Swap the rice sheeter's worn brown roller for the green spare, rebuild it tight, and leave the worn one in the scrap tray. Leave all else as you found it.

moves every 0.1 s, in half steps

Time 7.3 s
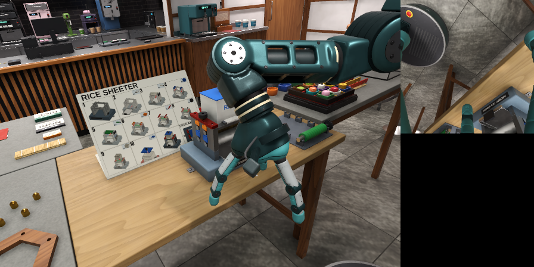C529 R524582337500600500435500576148t500416653i573542653m427542653e577522359

hold
R505500510500510500500
R512502528500526503500
R521502550499542504500
R532498568499554504500
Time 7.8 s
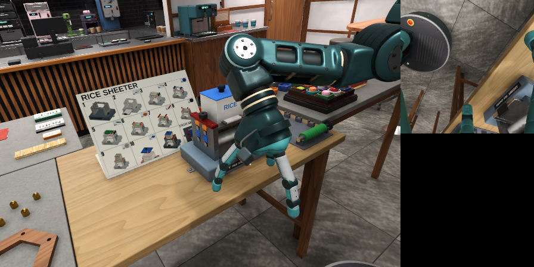C529 R526583345498600500454499589148t500416653i573542653m427542653e583528363

R539494581499560504500
R545490586499562504500
R551486589500562503500
R555482590500564503500
R556476592501562501500
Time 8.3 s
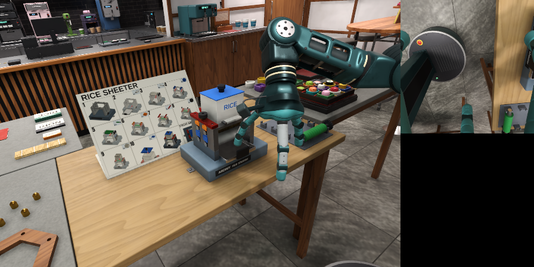C529 R539579368495600501510500599148t500416653i573542653m427542653e604539372

R555470593501562499500
R552468593503562497500
R549468593503564497500
R548466592504562496500
R549466593504562496500
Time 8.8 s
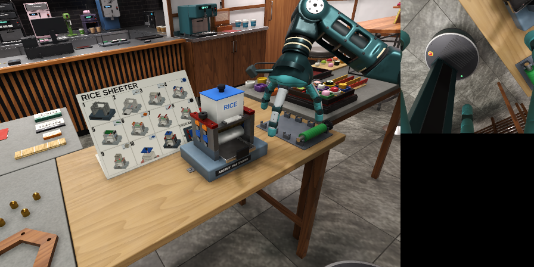C529 R552571391498600504559498581148t500416653i573542653m427542653e616542376

R552468593503562497500
R555468590503562500500
R559466589503564500500
R565468586504564498500
R569470582504562498500
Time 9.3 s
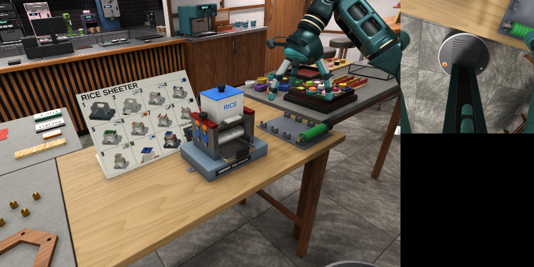C529 R567562415501600505594497534148t500416653i573542653m427542653e621542380

R570470577503560500500
R563474565501552501500
R549480550503540500500
R532488530503526500500
R513494512
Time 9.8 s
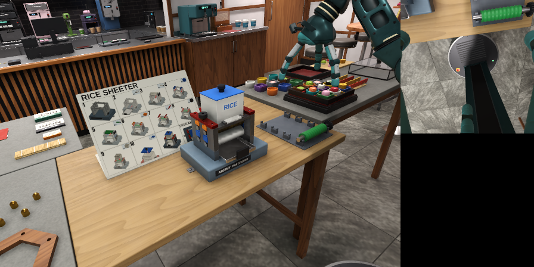C529 R582556431502600506600498491148t500416653i573542653m427542653e624542384

hold
hold
hold
hold
hold
B500500504
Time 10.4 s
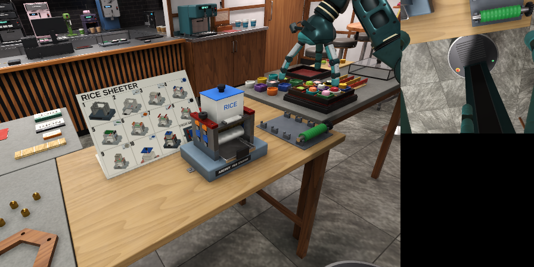C529 R582556431503600506600498492148t500416653i573542653m427542653e624542384

B500500511
B500500519
B500500526
R499500499 B500500534
B500500540
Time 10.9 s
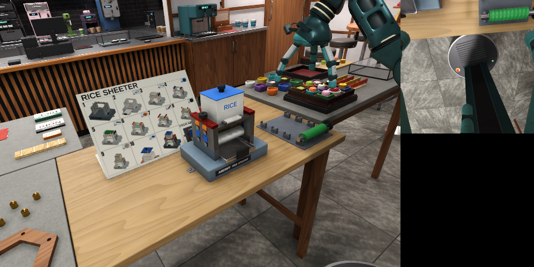C529 R576556425502600506600498499148t500416653i573542653m427542653e621542382

B500500546
B500500552
R499500499 B500500558
B500500564
B500500569
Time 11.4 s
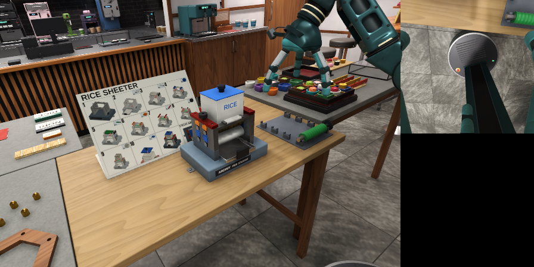C529 R563556409501600507598498519148t500416653i573542653m427542653e616542376

B500500573
B500500575
B500500579
B500500582
B500500584
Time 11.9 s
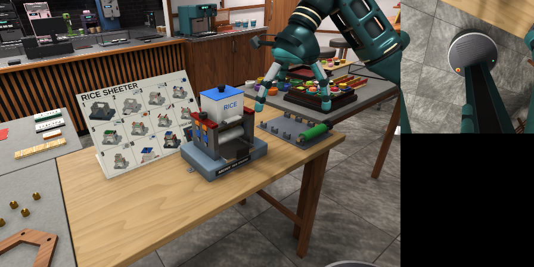C529 R550556383499600507589498546148t500416653i573542653m427542653e610542366

B500500585
B500500586
B500500586
B500500585
B500500583
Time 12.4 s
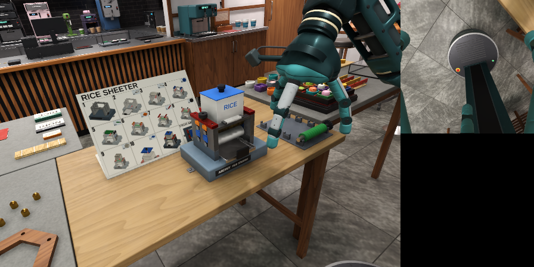C529 R545556350497600506570498572148t500416653i573542653m427542653e607542354

B500500582
B500500580
B500500576
B500500571
B500500567
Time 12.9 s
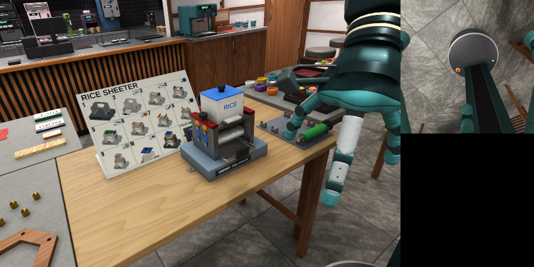C529 R548556323495600505549498587148t500416653i573542653m427542653e608542342

B500500562
B500500557
B500500551
B500500545
B500500539
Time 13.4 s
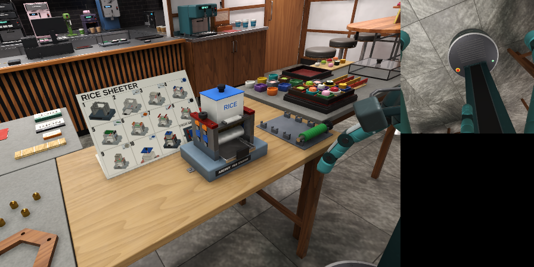C529 R558556301494600504527498596148t500416653i573542653m427542653e611542334

B500500532
R500500503 B500500524
B500500517
R499500501 B500500510
B502500503
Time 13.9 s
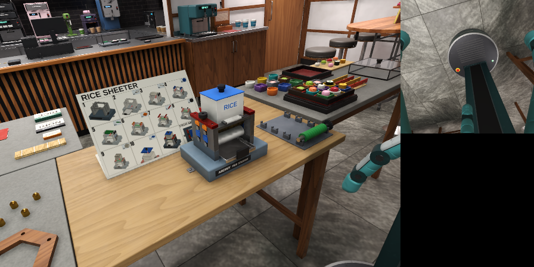C529 R562556294494600503519498598148t500416653i573542653m427542653e613542331

B511500500
B524500499
B538500499
B550500499
B558500499
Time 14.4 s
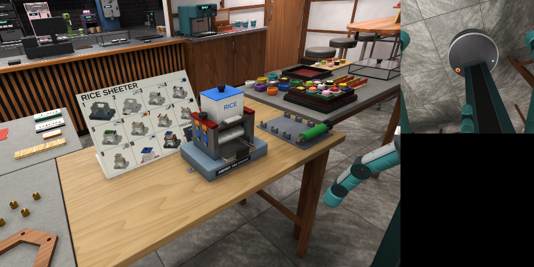C529 R551555287494600503519498598148t500416653i573542653m427542653e601542323

B562500499
B561500499
B557500500
B549500500
B538500500
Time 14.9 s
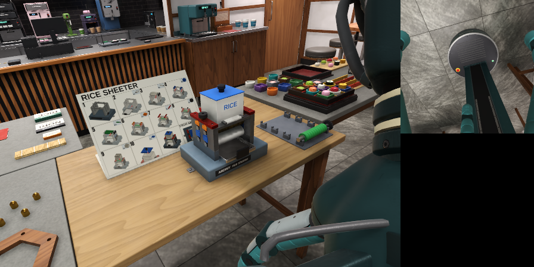C529 R524556268494600503519498598148t500416653i573542653m427542653e575542305

B525500500
B512500499
B502500496
B499500488
B499500478
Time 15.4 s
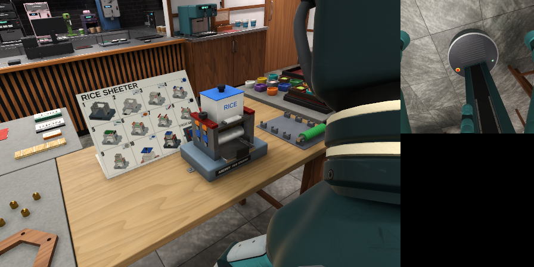C529 R518556266494600503521498598148t500416653i573542653m427542653e569542302

R499500501 B500500468
B500500460
B501500452
R499500501 B500500445
B500500438
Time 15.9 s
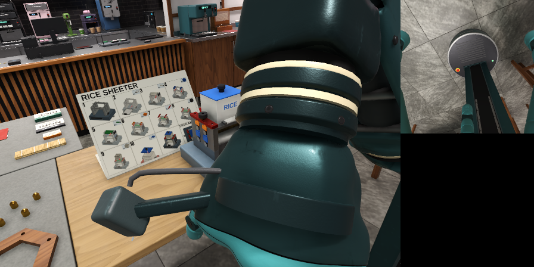C529 R510556280495600504536498593148t500416653i573542653m427542653e566542308

B500500431
B500500426
B500500423
B500500420
B500500418
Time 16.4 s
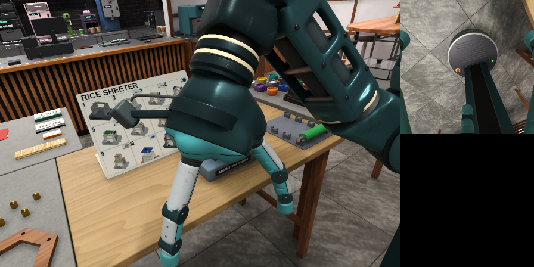C529 R502556308496600505560498580148t500416653i573542653m427542653e564542319

R501500501 B500500417
B500500417
B500500418
B500500421
B500500425
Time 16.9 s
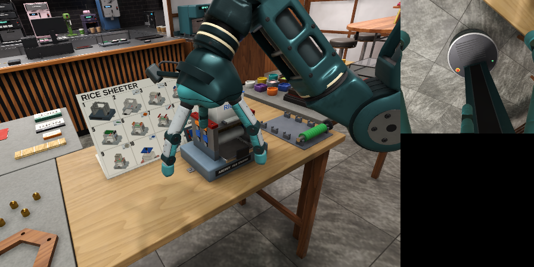C529 R503556340498600506581498558148t500416653i573542653m427542653e565542331

B500500429
B500500434
B500500440
B500500449
B500500456
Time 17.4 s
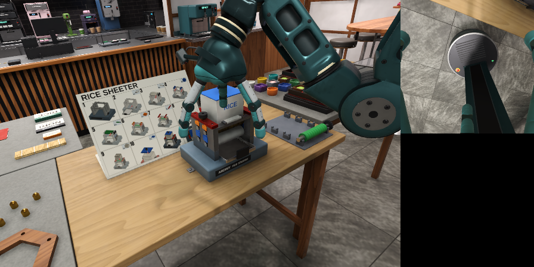C529 R510556363499600507593498538148t500416653i573542653m427542653e568542340

B500500465
R499500499 B500500473
B500500483
R500500497 B500500492
hold
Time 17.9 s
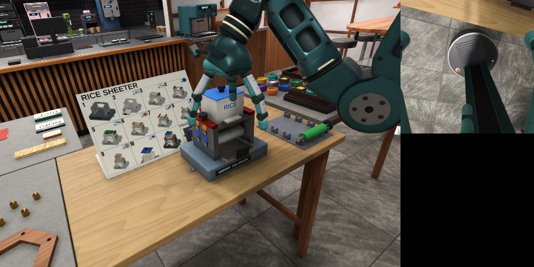C529 R514556371500600507596498530148t500416653i573542653m427542653e570542343

hold
hold
R500502500
R500510500e500510500
R500524500e500526500
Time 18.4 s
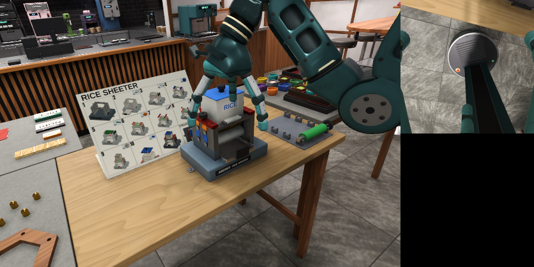C529 R514556371500600507596498530148t500416653i573542653m427542653e570543343

R500538500e500538500
R500550500e504544498
R500552500e506546497
R501548501e504544498
R501544501e501542499
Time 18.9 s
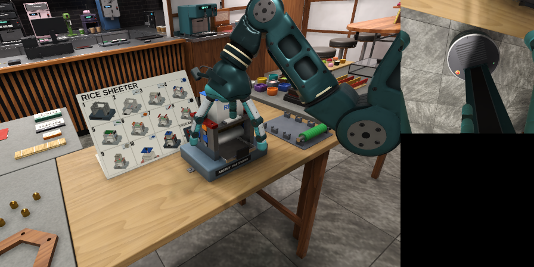C529 R514568371500600507595498530148t500416653i573542653m427542653e571554342

R500542500e500540500
R500540500e500540500
R500538500e499540501
R500540500e499542501
R500542500e499542501
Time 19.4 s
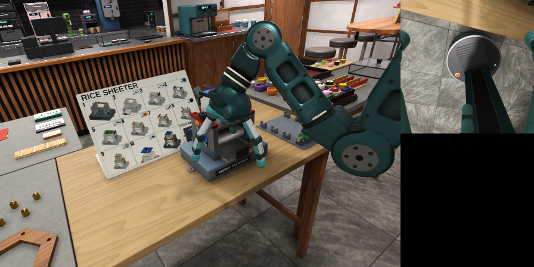C529 R514580371500600507596498530148t500416653i573542653m427542653e571565342

R500542500e500542500
R500536500e497540503
R500526500e492538506
R500512500e493522504
hold
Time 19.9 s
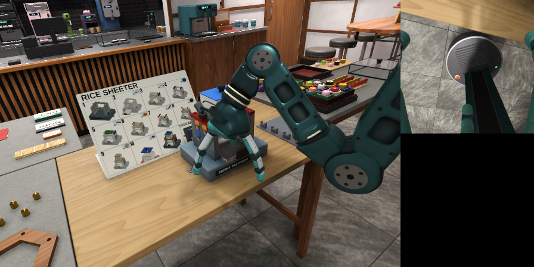C529 R514588371500600507595498530148t500416653i573542653m427542653e570575343

hold
R500502500
hold
hold
R487484505500502506500
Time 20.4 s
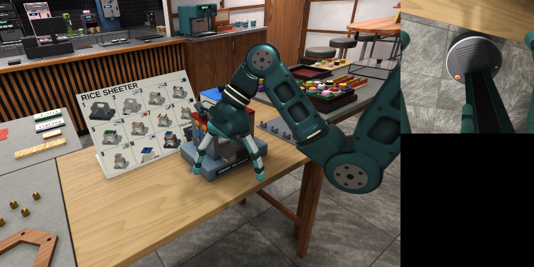C529 R514588371500600507596498529148t500416653i573542653m427542653e570575343

R473464511500504511500
R458442518500506517500
R447430524501506520500
R441424533501508523500
R442424538501508523500
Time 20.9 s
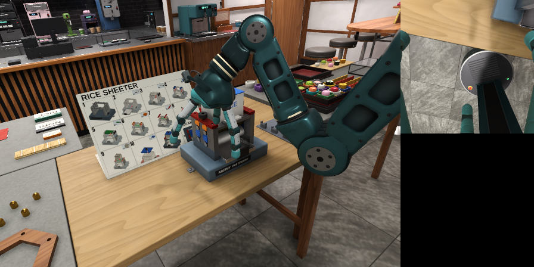C529 R502573376485599507596513524148t500416653i573542653m427542653e560570351

R445426547501508520500
R449430557502508518500
R457440569502510516500
R464448582503510514500
R480454588506510508500
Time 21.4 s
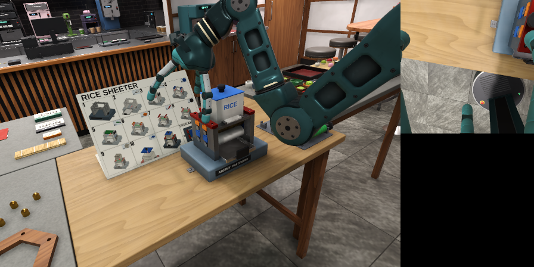C529 R488554395470595511595528516148t500416653i573542653m427542653e549560365

R497458593509512505500
R517462593510514504500
R535466591510516501500
R555470582507520498500
R566476573501526493500
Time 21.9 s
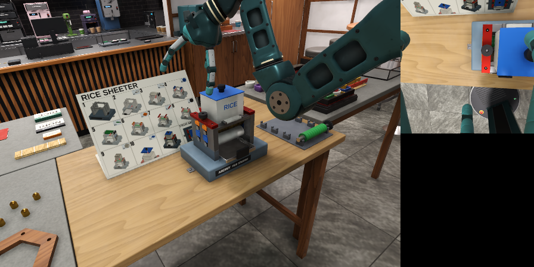C529 R496545419472593522596528503148t500416653i573542653m427542653e550553378

R568494567490534488500
R567516560480542484500
R559536554473544480500
R548546545470542480500
R535546533474534481500
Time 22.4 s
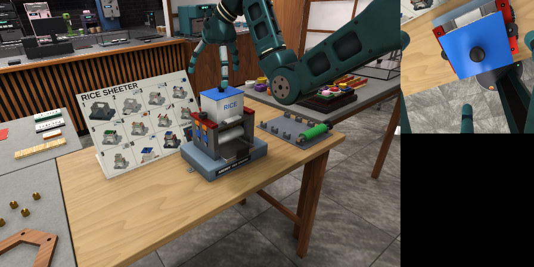C529 R512551433492599509594511467148t500416653i573542653m427542653e554547387

R525538521481524485500
R514522511488514492500
hold
hold
hold
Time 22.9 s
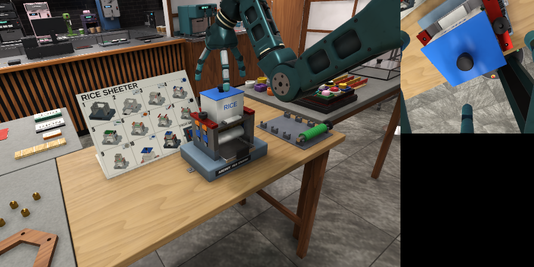C529 R515556435499600500590500456148t500416653i573542653m427542653e554546388

R500520500501500499500t500502500i499499500m501499500
R501542501501502499500t500505500i496498500m504498500
R501554501
R500552500t500504500i496498500m504498500
R500548500t500504501i494497502m506497502
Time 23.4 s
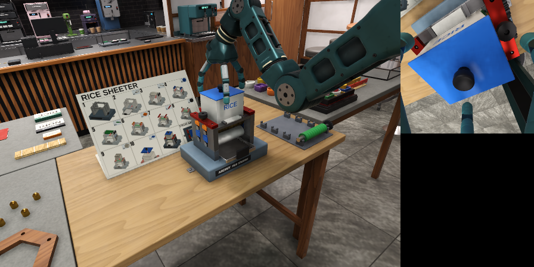C529 R515567436500600500589500455140t500422653i568539653m432539653e556551384

R500540500t500515503i479488504m521488504
R500524500t500500501i498499500m502499500
Rt500509501i487493501m513493501
Rt500493498i511506497m489506497
Rt500495498
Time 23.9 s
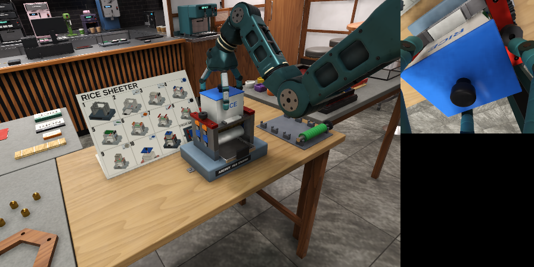C529 R515571436500600500589500455124t500428654i560534655m440534655e557554382

Rt500497498i505503497m495503497
Rt500508499i494496499m506496499
R501500501t500514499i491495499m509495499
Rt500514500i491495500m509495500
Rt500508500i490494500m510494500
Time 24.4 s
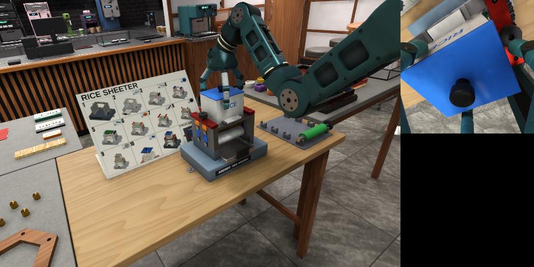C529 R516571436500600500589500455108t500439653i554531653m446531653e558554382

Ri490495500m510495500
Rt500493500i498499500m502499500
Rt500500501i493496500m508495500
Rt500509501i485491499m518490499
Rt500514500i481489498m521488498
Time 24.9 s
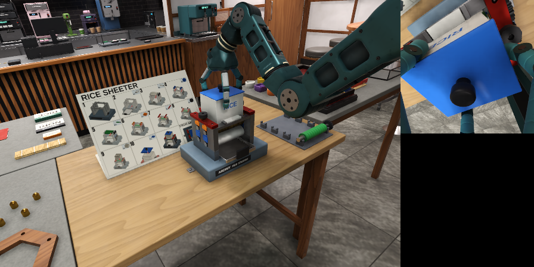C529 R516571436500600500589500455098t500438653i547527653m451528653e558554382

Rt500515500i477487496m525486496
Rt500520498i477487495m526485495
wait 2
R500496500
R500490500
R500480500
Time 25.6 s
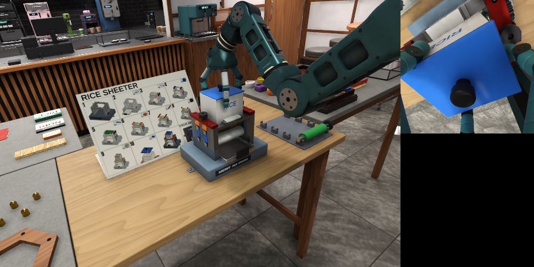C529 R516571436500600500589500455097t500440652i546526652m451528653e557553382

R500474500
R500468500
R496448499500498500500
R490430499500496500500
R476430496500492500500
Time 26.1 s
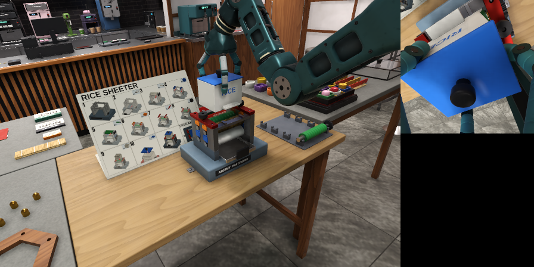C529 R514558436500600500590500457097t500440652i546526652m451528653e554548387

R459444494500490500500
R433470492500488500500
R412494491500486500500i477488496
R398514489500482500500i477488496
R393526484500480500500i477488496
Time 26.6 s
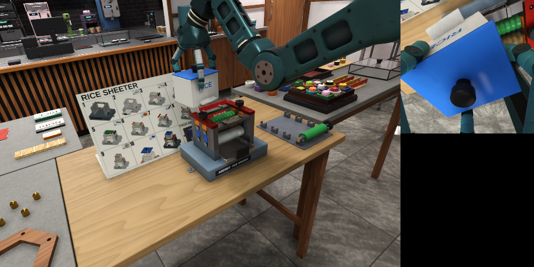C529 R493555433501600500595499469097t500440652i546526653m451528653e543538388

R396536479501482501500i477489496
R402540473501484501500i477489496
R410552464501488501500i477489496
R420562460i477489496
R434576454501502501500i477489496
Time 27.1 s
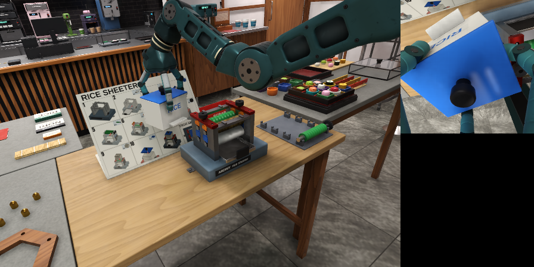C529 R471567426501600500598499479097t500440652i546526653m451528653e532535381

R448586453501506501500i477489496
R462596456500508503500i477489496
R472600460500508503500i477489496
R482604467i477489496
R488604472501500501500i476489496
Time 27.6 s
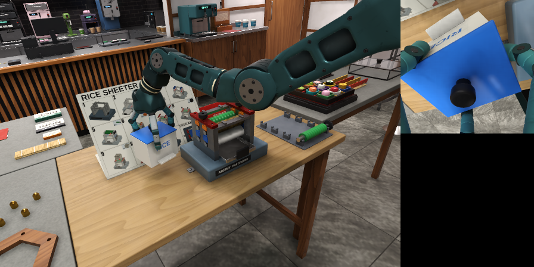C529 R461592414501600500597499474097t500440652i546526653m451528653e531542371

R495590482500494500500i476489496
R498570490500490500500i476489496
R500546497i476490496m526486495
R500526500i476490496m526486495
R500514500i476490496m526486495
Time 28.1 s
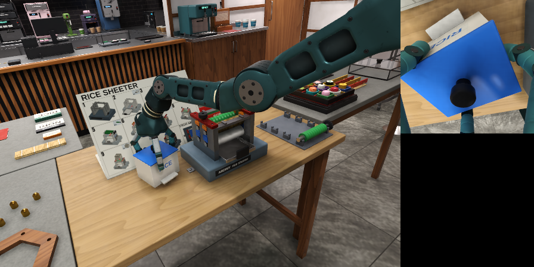C529 R460609412501600500598499479097t500440652i546526653m451528653e530542370

R500512500i476490496m526486495
R500508500i476490496m526486495
Ri476490496m526486495
Ri476490495m526486495
R501498499i476490495m526486495
Ri476490496m526486495
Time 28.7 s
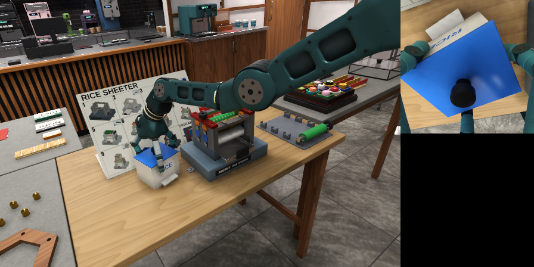C529 R460611412501600500598499479097t500440652i546526652m451528653e530542371

Ri476490496m526486495
R500500500t500517499i478491496m521489497
Rt500512501i483494499m519490499
Rt500499503i499502503m503499503
Rt500485502i515509503m490506503
Rt500481500i521512500m477513499
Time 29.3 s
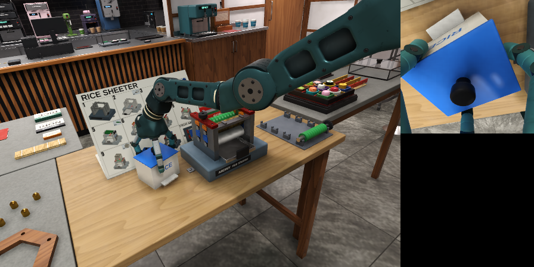C529 R460611412501600500598499479105t500434655i550529655m449529655e530541371

Rt500482498i519511498
Ri515509497m486508497
Rt500497499
Rt500498500
Rt500498500
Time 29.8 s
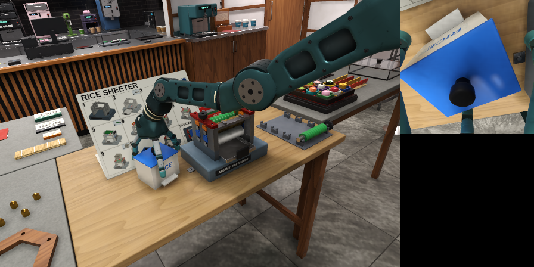C529 R460611412501600500598499479148t500417653i573542653m428542653e530542371

R500498500t500505500i497498500m502499500
R500488500t500513500i492496500m507496500
R500474500i490494500m510494500
R500464500t500508499i491495499m509495499
R503460500t500505499i491495499m509495499
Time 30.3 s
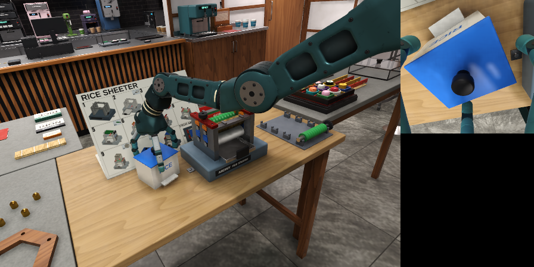C529 R460608412501600500598499479130t500428653i564537653m436537653e531543370

R513450504t500505500i491495500m510494500
R524440509t500505500i489494500m511494500
R536438512t500506500i489494500m511494500
R544440514499498501500t500507500i490494500m510494500
R547440514t500508500i490494500m511494500
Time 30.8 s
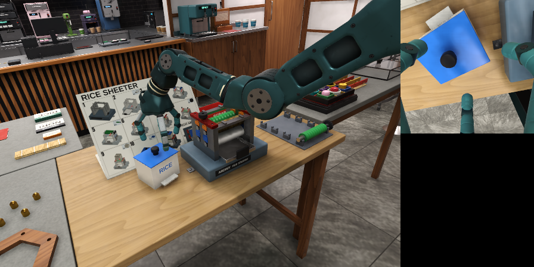C529 R467592414500600501598500479098t500438653i548528652m453527652e536547371

R544440514t500508500i489494500m511494500
R546442513t500509500i490494500m510494500
R550444517t500509500i490494500m510494500
R557454518t500509500i490494500m510494500
R563464521t500512500i496497500m504498500
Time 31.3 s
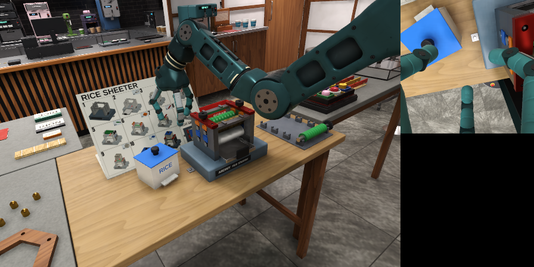C529 R480577418499600501598501480066t500451653i533519653m468518652e541549374

R567478522t500512500i496497500m504498500
R569490524t500512500
R564502522t500502499i495497499m505497499
R554510518t500506498i488493497m511493497
R531520510t500502500i499499500m501499500
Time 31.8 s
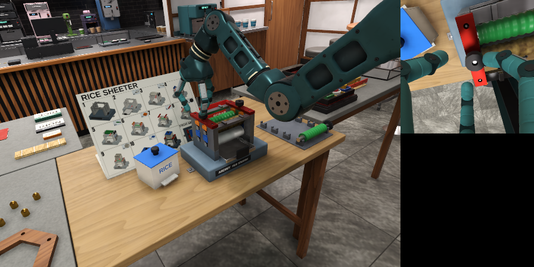C529 R496574424499600500598501480049t500464652i527516652m473515652e550553377

R511524503t500508499i494497498m506497498
R501526499t500501501i506503502m494503502
R499522501
R499514501
Ri502501500
